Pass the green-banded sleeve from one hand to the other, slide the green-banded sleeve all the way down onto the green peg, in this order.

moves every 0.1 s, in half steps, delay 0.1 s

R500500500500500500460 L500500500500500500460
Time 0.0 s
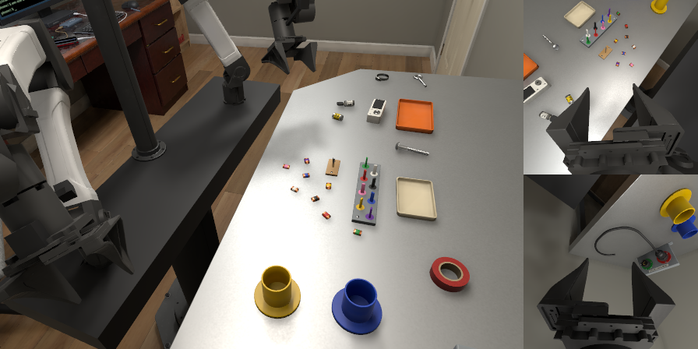C542 R441601309538582457590476536075 L519601467525574437409495459075

R511504505502498501460 L502498494501508496460
R527508516503494503460 L506494487503518488460
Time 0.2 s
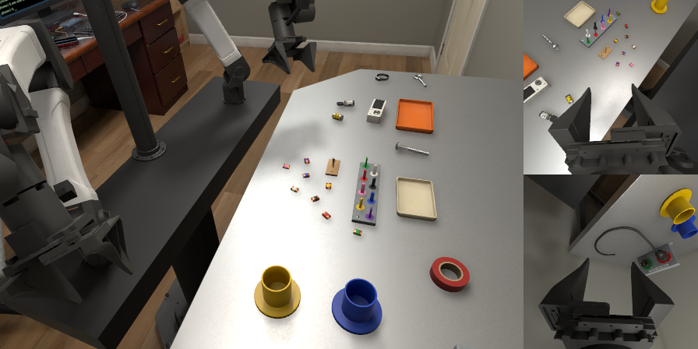C542 R442602310538582457590476536051 L519601466524574437408496460049

R549512526503488503477 L510490478504532478468
R568518538505486504500 L512488470504544470500
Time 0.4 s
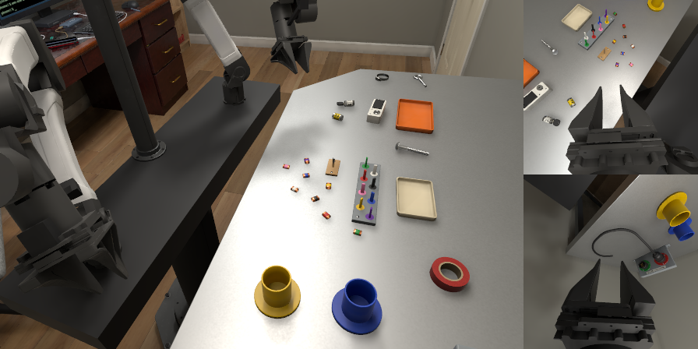C542 R448603313540583461589477540028 L520599463522573435404505473017

R579520543507484506500 L516488465505552466500
R581518543506482508500 L516488465506554464500
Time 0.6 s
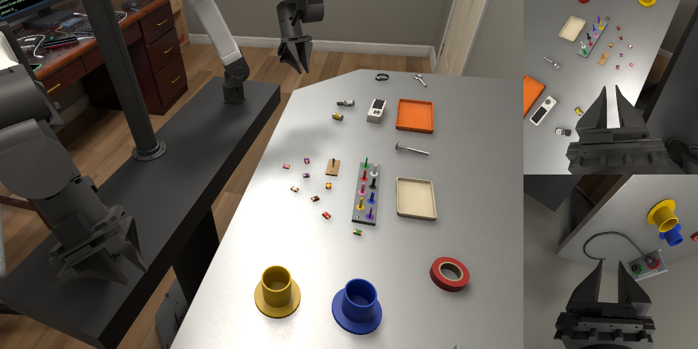C542 R456605318540585465587478545028 L522598460518572433402517491017

R581518543504482507500 L515488463504556462500
R581516545504482507500 L513490462502556463500
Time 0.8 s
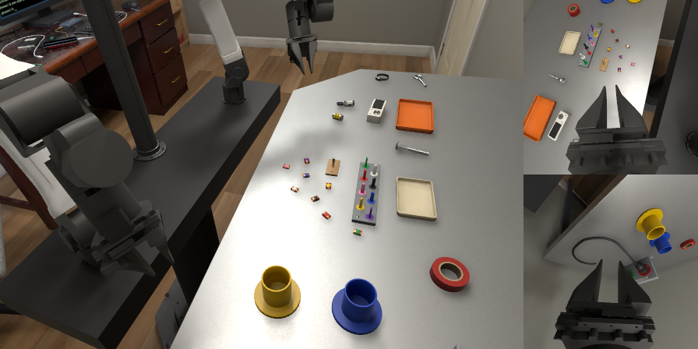C542 R462607321540586468585479549028 L523598457516571431404526505017

R583514546504482507500 L515492461500556463500
R585514545504482507500 L515494461500554463500
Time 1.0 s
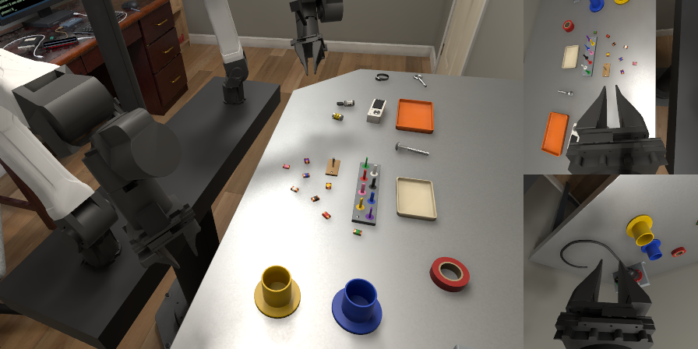C542 R470608326539588472582481553028 L524597453511569429410538523017

R585514545502482507500 L513494460498554462500
R583514546502480509500 L511494460498554462500
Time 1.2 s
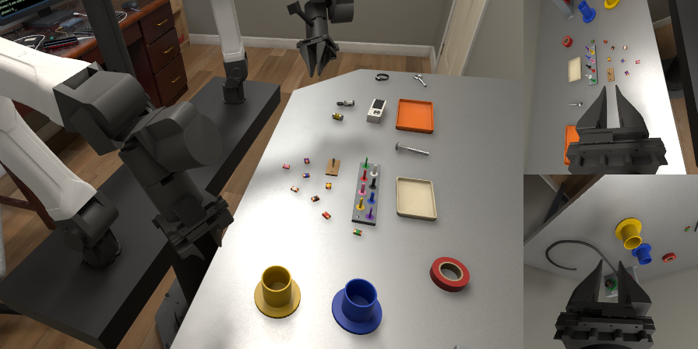C542 R480610331538589476578482560028 L526596448506568427425551541017

R583514546502480509500 L512496458496554462500
R583516544502480509500 L512498456494554461500
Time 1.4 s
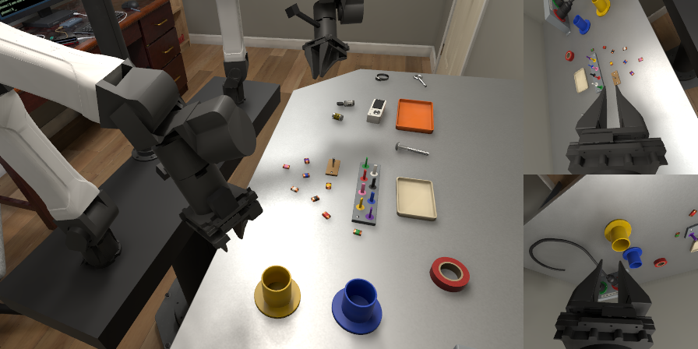C542 R486611335537590478575484564028 L527596444503567426437559550017

R583516544500482508500 L513500454494554463500
R583518544498482508500 L515500454494554463500
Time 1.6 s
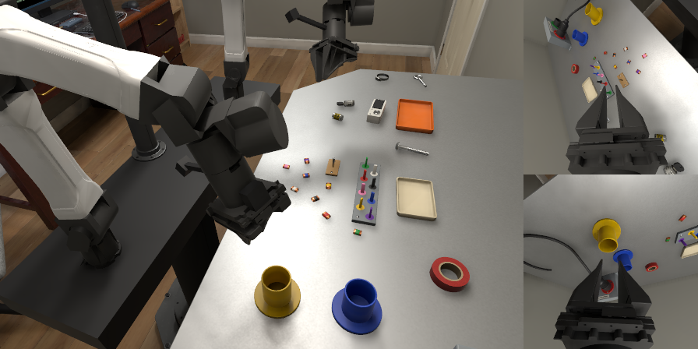C542 R494613339536591481572486568028 L529596440498565424455567559017

R583520546498482508500 L513502454492554462500
R583522546500482508500 L512504451490554462500
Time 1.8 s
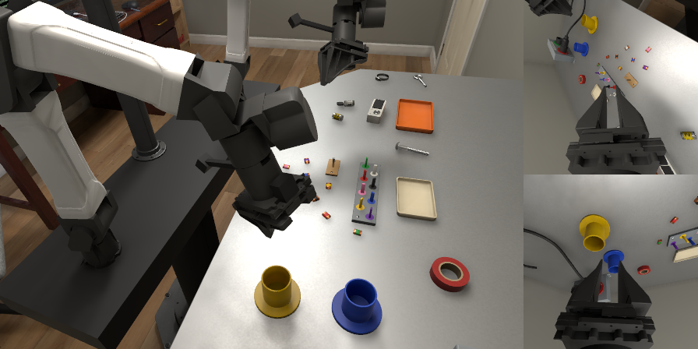C542 R505615344535592483567489574028 L531597434492564423482575564017

R581524543498480508500 L508506450489554464500
R579526543498480508500 L508508448487552465500
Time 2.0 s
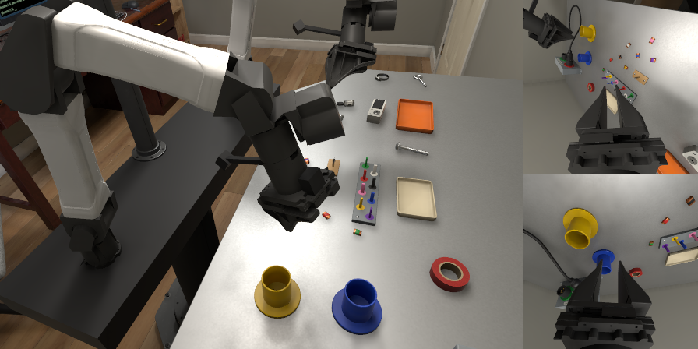C542 R513617349534593485562490578028 L532598429486562423504578562017

R575530544495480509500 L508508448485552465500
R575532544495482509500 L504510447485550465500
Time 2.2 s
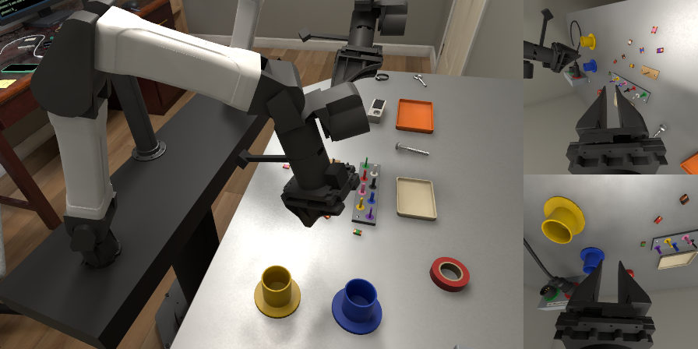C542 R519619352533593485558492581028 L533598425482561423519579558017

R575536544495482509500 L503510445485552465500
R574538541496482507500 L503512445484550467500
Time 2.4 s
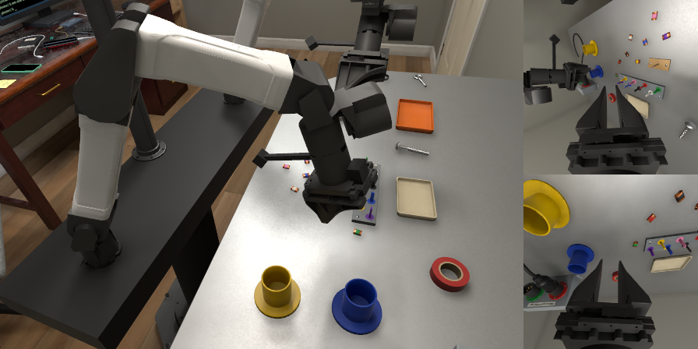C542 R527622356532594486553495584028 L534600419476560423539578549017

R566538537494482507500 L502510447481548470500
R557536533494484507500 L501510452482542474500
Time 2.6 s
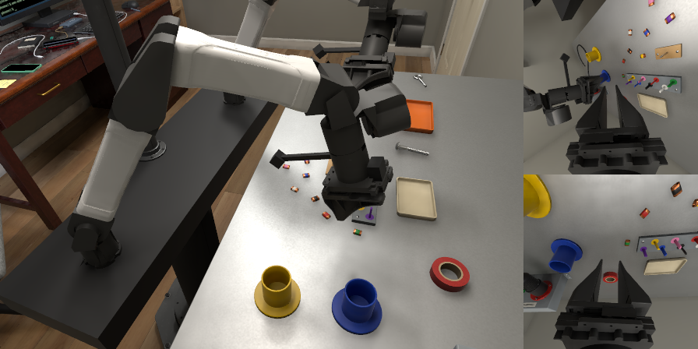C542 R534625360531594486548497588028 L534601414470558424555575536017

R542530526496488505500 L500506463487532480500
R532524519497490503500 L499506473492522485500
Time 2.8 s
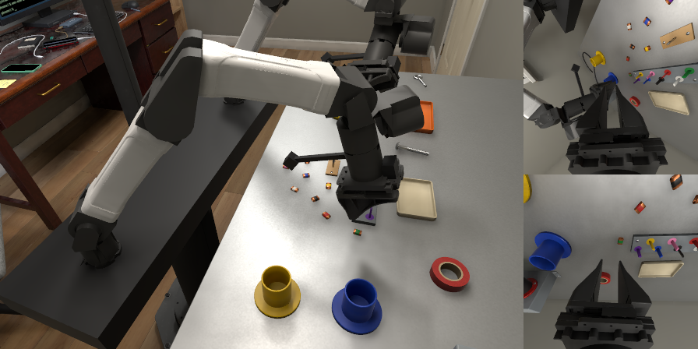C542 R539628363530594487544498590028 L535601410466557425564572526017

R518516511 L497502482494514492500
hold
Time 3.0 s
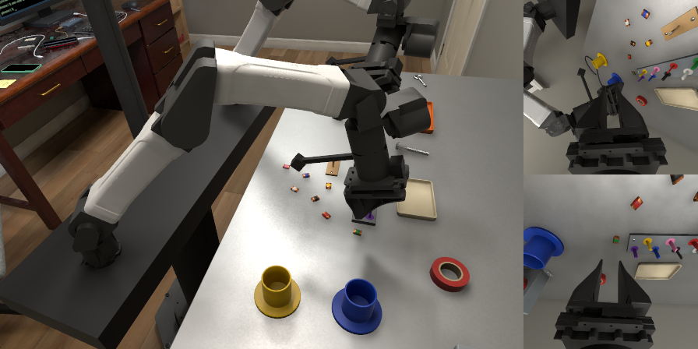C542 R541630364530594486543499591028 L535602408465557425568570521017

L499502498
hold
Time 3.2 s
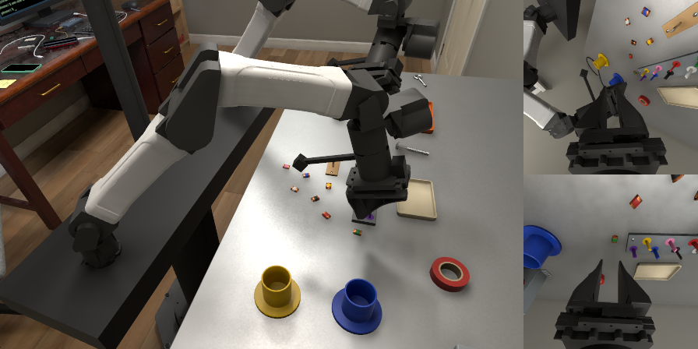C542 R541630364530594487543499590028 L535602408464556425569570520017

hold
R499510504
R496522505500502500500
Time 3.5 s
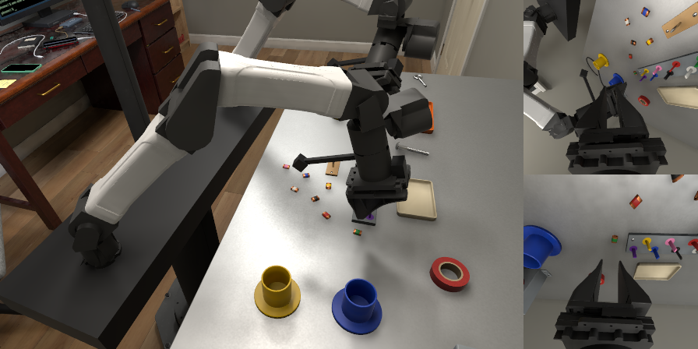C542 R541630364530594487542499591028 L535602408464556426569570520017

R494536507500504500500
R491550510500506500500
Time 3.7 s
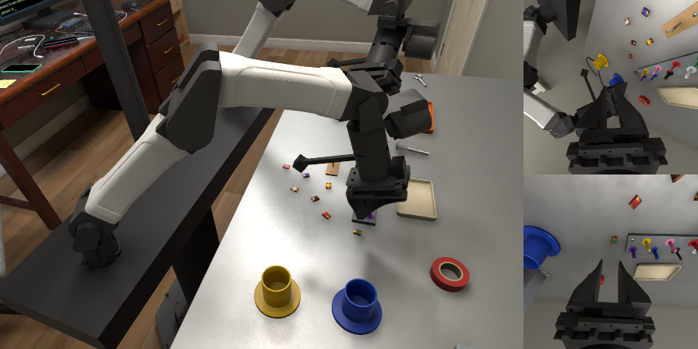C542 R541632365531594486543499590028 L535602408464556426569570520017

R493548510499506496500
R495542509
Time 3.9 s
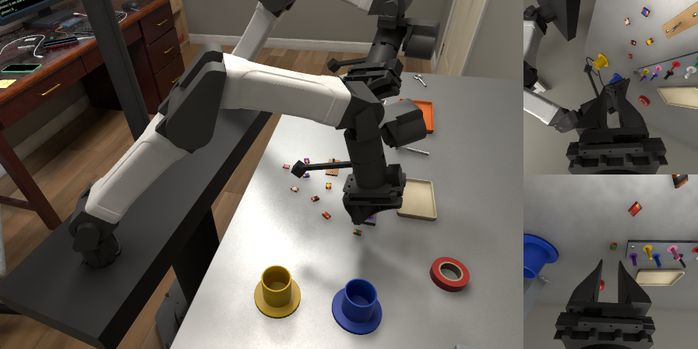C542 R540637366530594486545499589028 L535602408464556426569570520017

R496530505
R501518502501502498500
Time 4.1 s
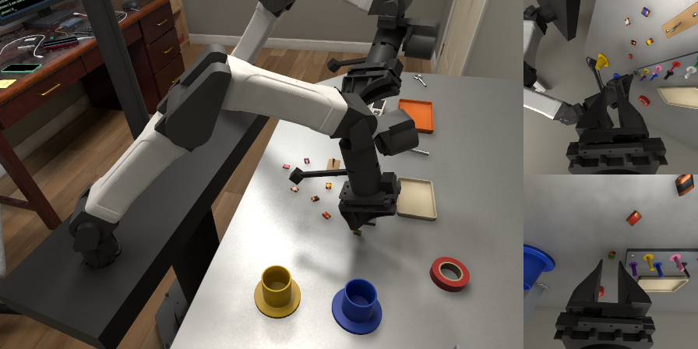C542 R539642366531594485546499589028 L535602408464556426569570520017

R502512501
hold
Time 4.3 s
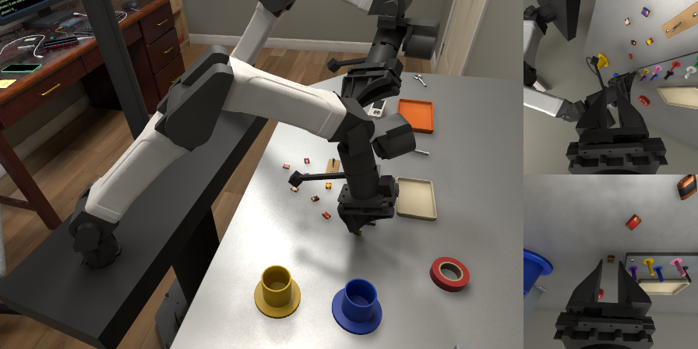C542 R540643366532594486547498588028 L535602408464556426569570520017

hold
hold
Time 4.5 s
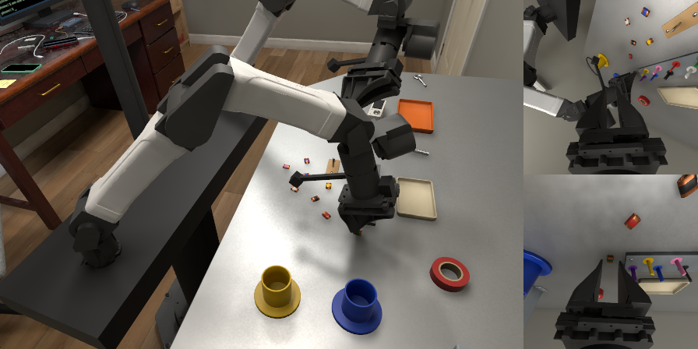C542 R540643367532594486546498589028 L535602408464556426569570520017

R496514499
R496520499499500502500
R495524503
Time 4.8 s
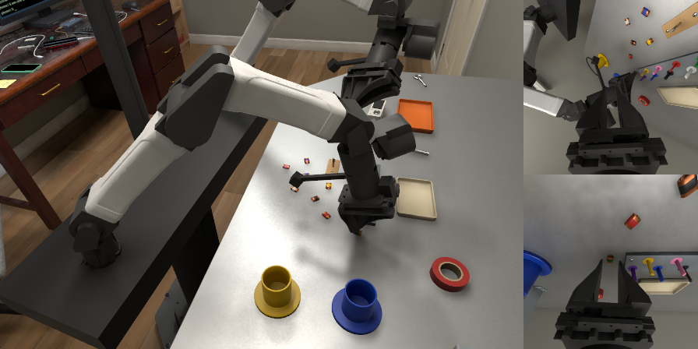C542 R540644366532594485547498588028 L535602408464556426569570520017

R497524503499500502500
R499520498
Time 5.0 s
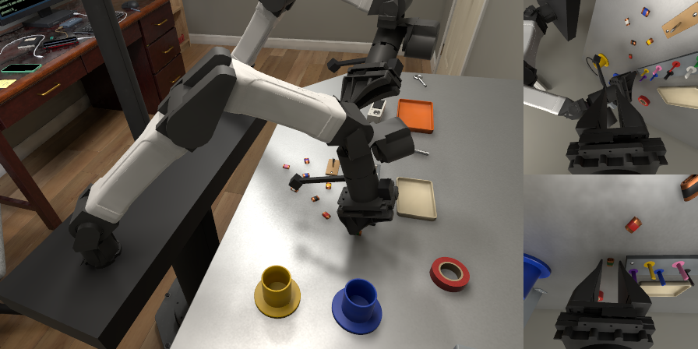C542 R539646367532594486546498589028 L535602408464556426569570520017

R501516498
hold
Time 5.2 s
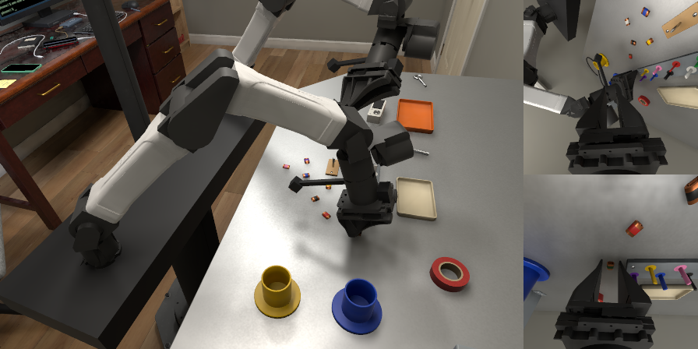C542 R539647366531594485547498588028 L535602408464556426569570520017

hold
R498512499499500502481
hold
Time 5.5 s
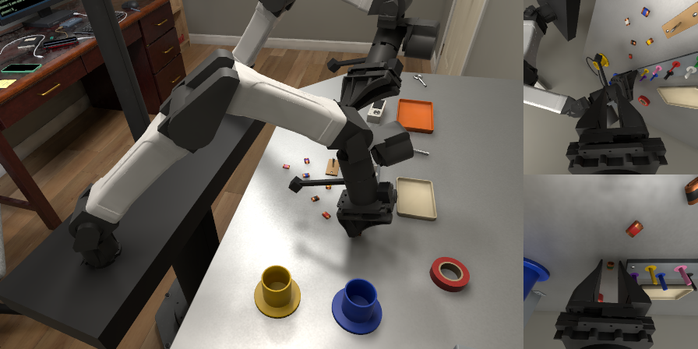C542 R539647367531594486546498589017 L535602408464556426569570520017

hold
hold
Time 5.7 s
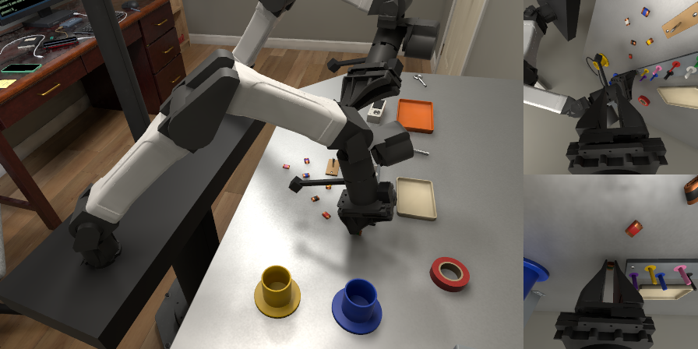C542 R539647367531594486547498588012 L535602408464556426569570520017

hold
R498512499499500502496
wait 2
R496490499 L498500493
R496470501500498500500 L499500489
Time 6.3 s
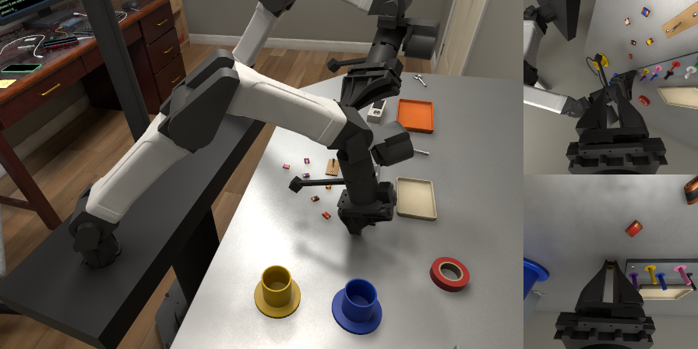C542 R539646366531594486547498588012 L534602408464556426569570520017

R495456503496488493500 L499500483
R498450506493478481500 L500500479
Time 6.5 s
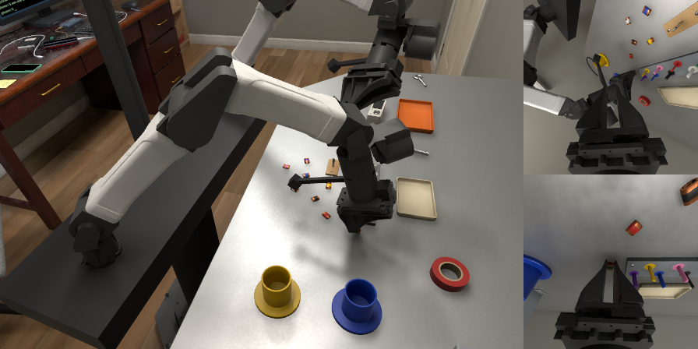C542 R538642367534593486542499591012 L534602406464556426568570520017

R497450510492472475500 L500498477
R497454512493472473500 L502498478
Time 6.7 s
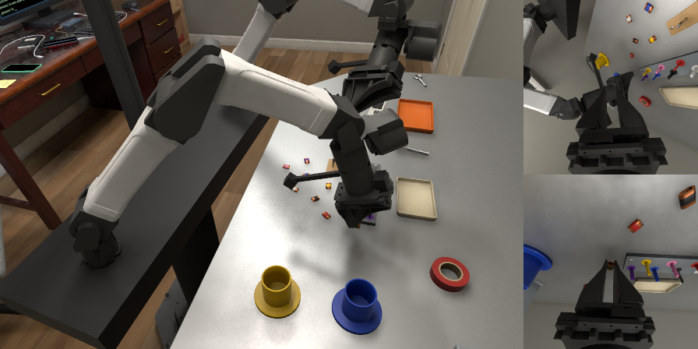C542 R538639367541590487535498594012 L534602404464556426568570520017

R495458511492472475500 L502500478
R490464512492472477500 L502500478
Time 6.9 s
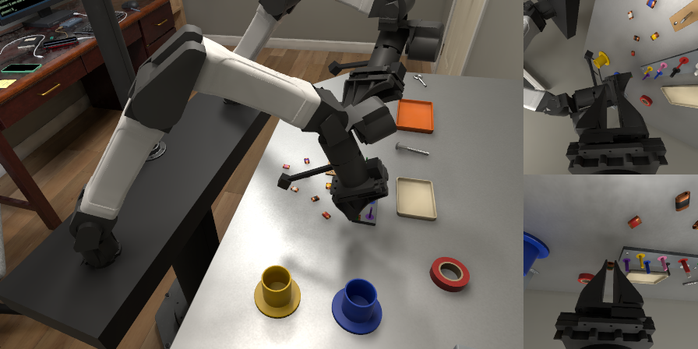C542 R538635369550586489526497597012 L534601402464556425568570519017

R488466513492470477500 L500500477
R487468515492470477500 L502500480
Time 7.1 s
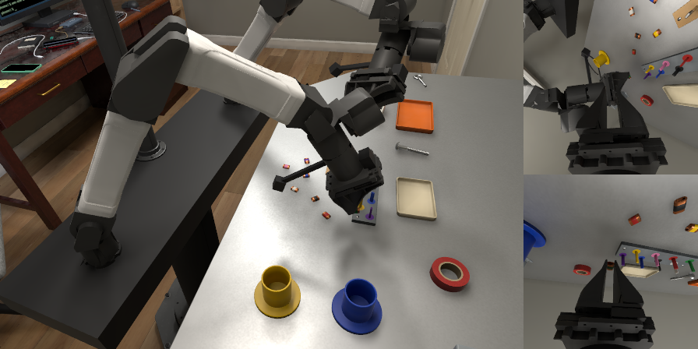C542 R536632370557582492516499599012 L534601400464556425568570519017

R487466517492470475500 L502502480
R487466517492472475500 L502502480
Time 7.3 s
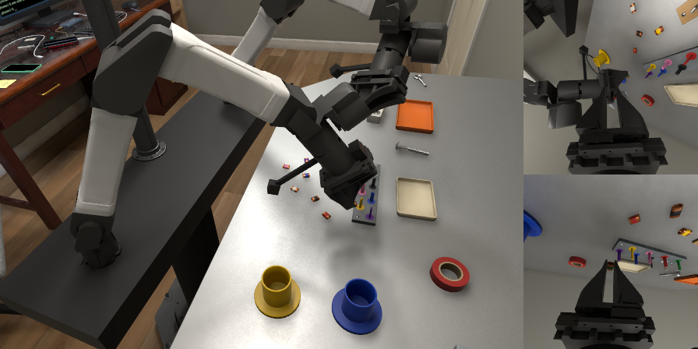C542 R535628372566575497504501600012 L535601398464556425568570519017

R486466519492470475500 L502502478
R486466519492470475500 L502502478
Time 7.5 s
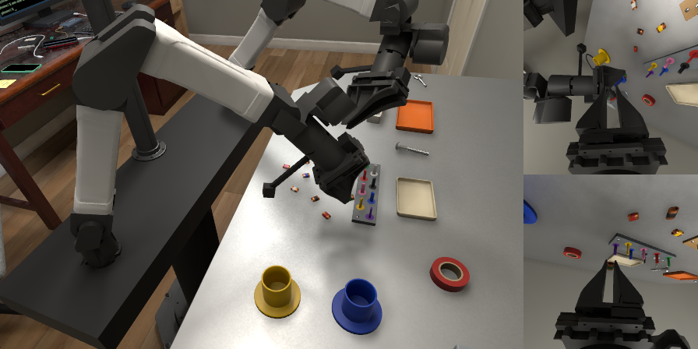C542 R534626373570571501496503600012 L535601396464556425568570519017

R484468519492470475500 L502502478
R484468519492472475500 L500500477
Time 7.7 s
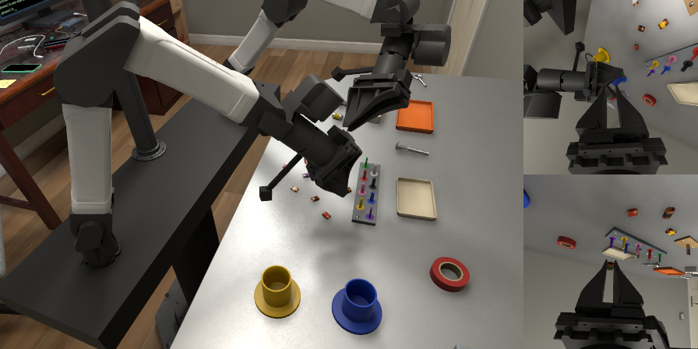C542 R532622375577564508484507599012 L535601393464556425568570519017

R484468519492470475500 L500500477
R486466519492470475500 L500502479
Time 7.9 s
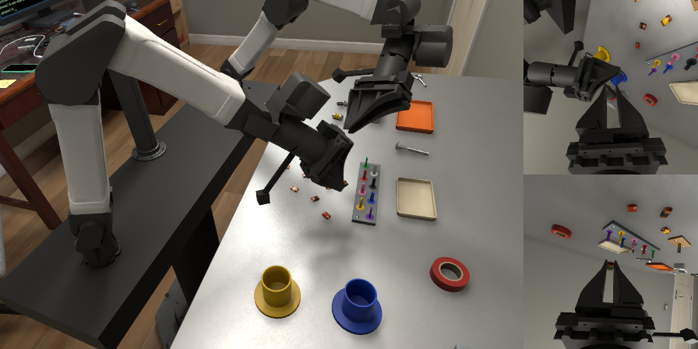C542 R531620376580559512478510597012 L535601392464556425568570519017

R486466519492470475500 L500504479
R486466519492472477500 L500504479
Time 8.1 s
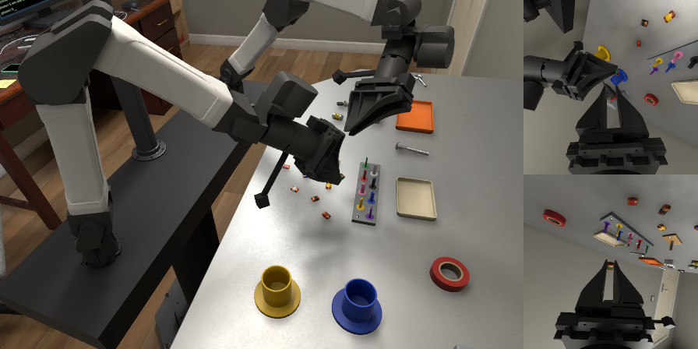C542 R529616378583551521467516593012 L534601389464556425568570519017

R485468517493474479500 L499504481
R488472513495478482500 L499504483
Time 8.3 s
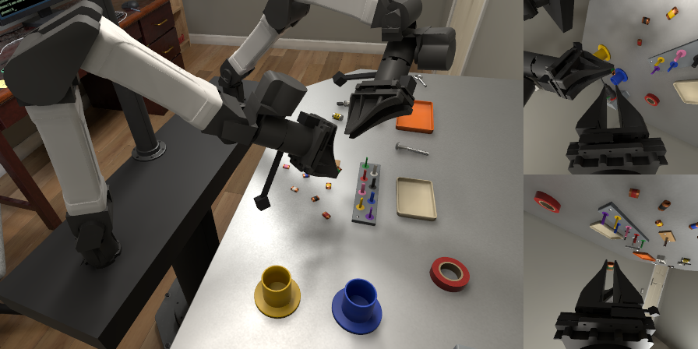C542 R528614379584548525462520590012 L534601388464556425568570519017

R493478510496484486500 L499506489
R495484511497488489500 L498506493
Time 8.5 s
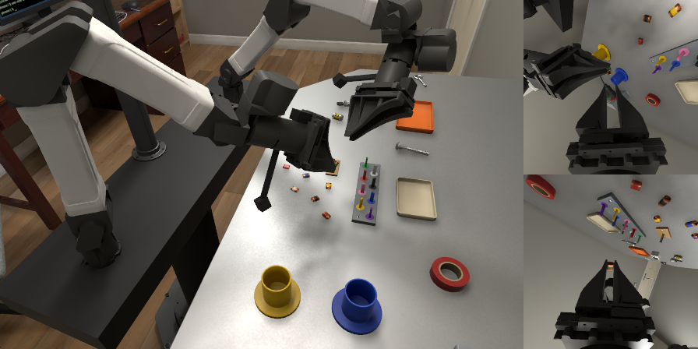C542 R527612380585544529458523588012 L534601387464556425568570519017

hold
R498494501
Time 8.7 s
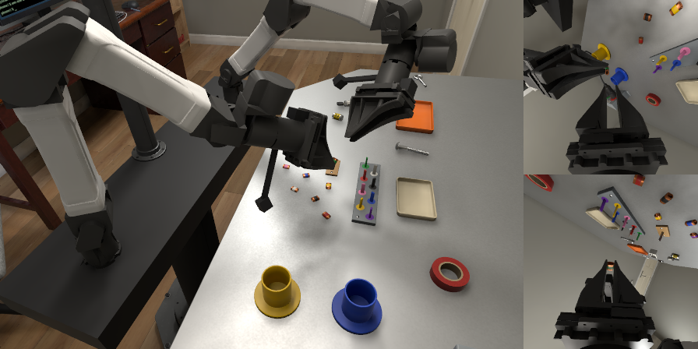C542 R527611381585543531456524587012 L534601386464556425568570519017

R499494502501498498500
hold
R499496504
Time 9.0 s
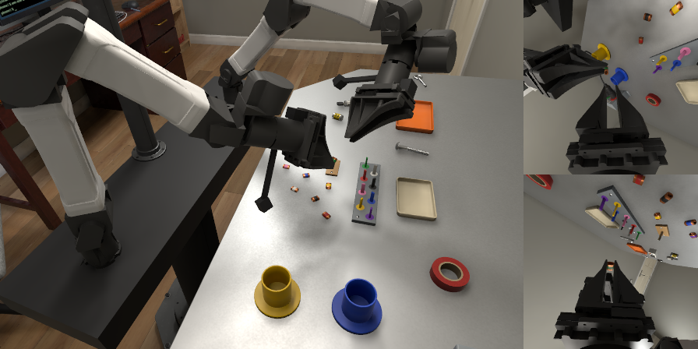C542 R527611381585543531456524586012 L534601386464556425568570519017

L497506497
L490510491497502497500
L482514483489502495500
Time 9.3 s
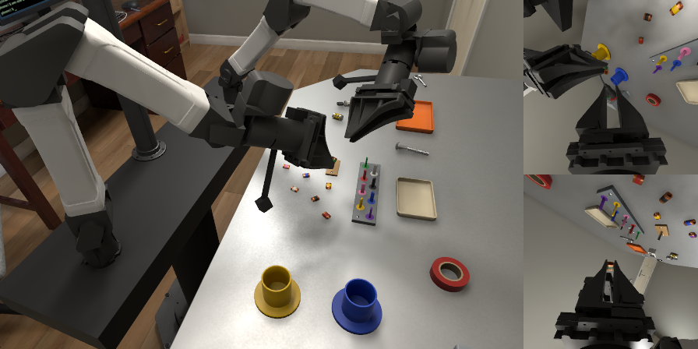C542 R527611381585543531456524586012 L534601386464556425568570519017

L475514477484502491500
L472510474482502491500
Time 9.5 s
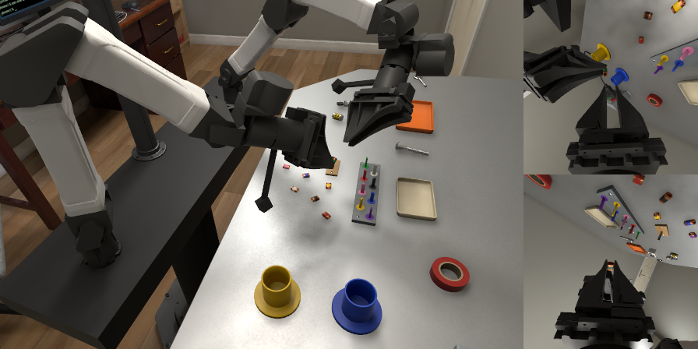C542 R527611381585543531456524586012 L532604384464553423570570516017

L477504479
L483504487
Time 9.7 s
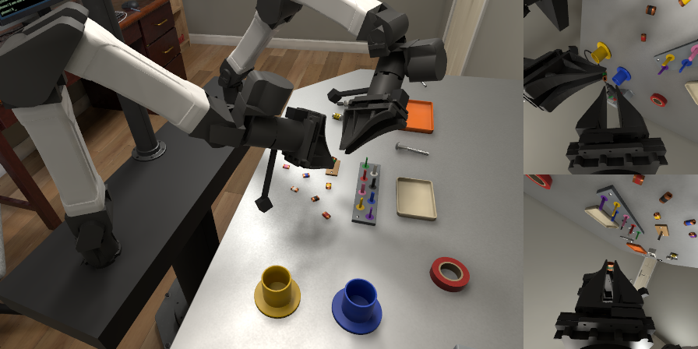C542 R527611381585543531456524586012 L529605381466550421572568511017

L490502493
L495500496498500499500
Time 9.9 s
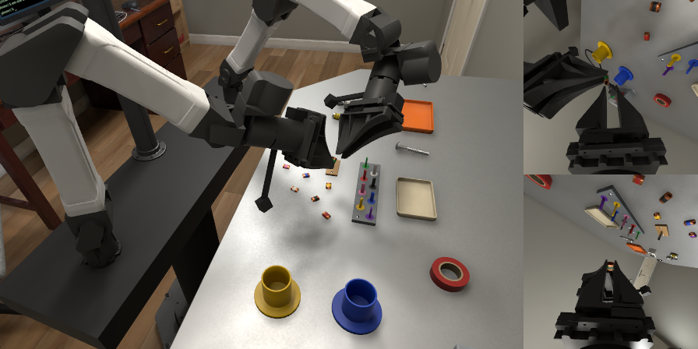C542 R527611381585543531456524586012 L528606380465550420572568511017

hold
hold
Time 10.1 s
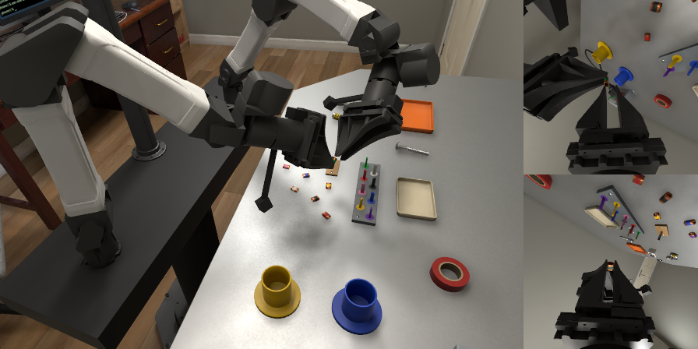C542 R527611381585543531456524586012 L528606380466549420572568511017

L492494498
L488494497498500499500
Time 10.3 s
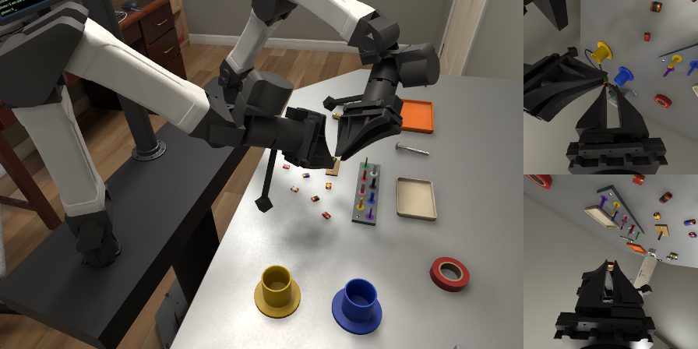C542 R527611381585543531456524586012 L528606380465549420572568511017

L487496494
L485498494
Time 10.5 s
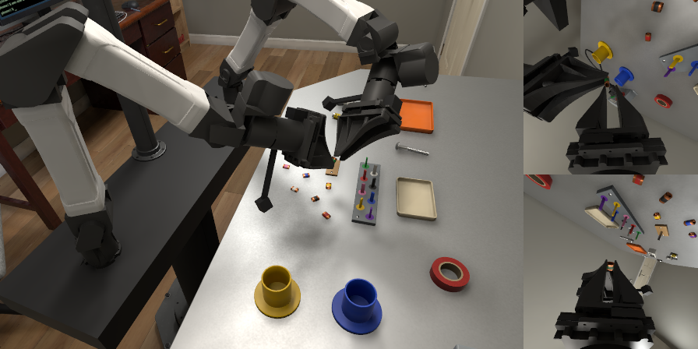C542 R527611381585543531456524586012 L527606380466549420572568511017

L485500494499500502500
L485500494499500502500
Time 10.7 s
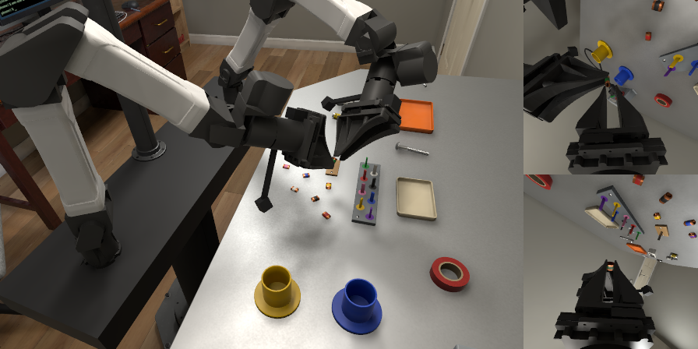C542 R527612381585543531456524586012 L527606380467549419573568512017

L485500494
hold
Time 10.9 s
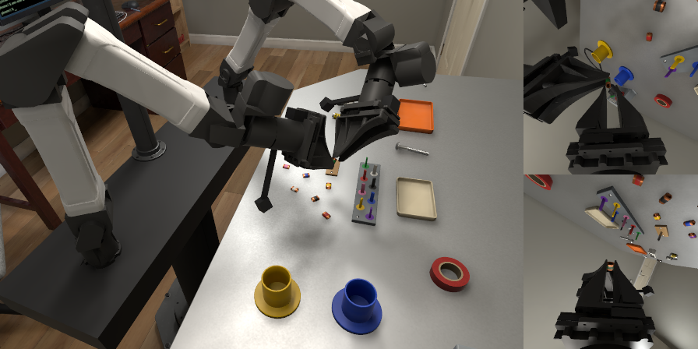C542 R527612381585543531456524586012 L526606379466549420572568512017

hold
hold
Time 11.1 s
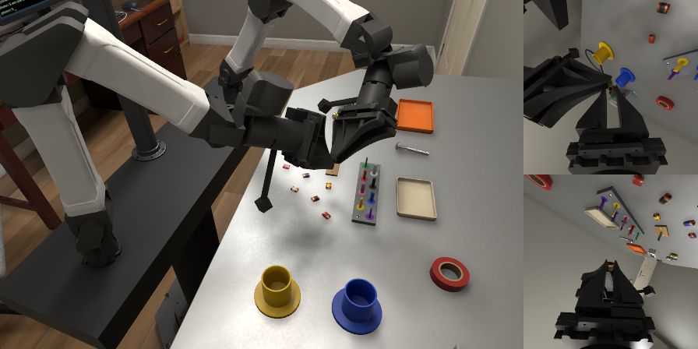C542 R527612381585543531456524586012 L526607379466549420572569512017

L500494500498500499490
hold
L496494499
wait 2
